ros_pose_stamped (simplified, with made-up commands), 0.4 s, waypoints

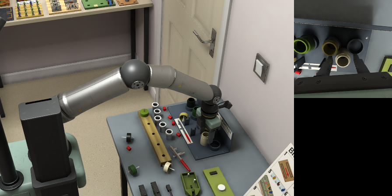R -14 -634 50, 0 0 -100, -98 -17 0, 54. Base. Camera -1084 -27 1241, 74 -24 -63, -30 -95 1
pose: {position: {x: -0.0141, y: -0.6338, z: 0.0501}, orientation: {x: 0.766, y: -0.643, z: 0.002, w: 0.001}}
gripper: {position: 0.0544}
base: {forward: 0.0000, left: 0.0000, turn_left: 0.000}

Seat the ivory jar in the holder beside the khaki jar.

pose: {position: {x: -0.0140, y: -0.6332, z: 0.0469}, orientation: {x: 0.765, y: -0.644, z: -0.002, w: -0.003}}
gripper: {position: 0.0354}
base: {forward: 0.0002, left: 0.0000, turn_left: 0.000}
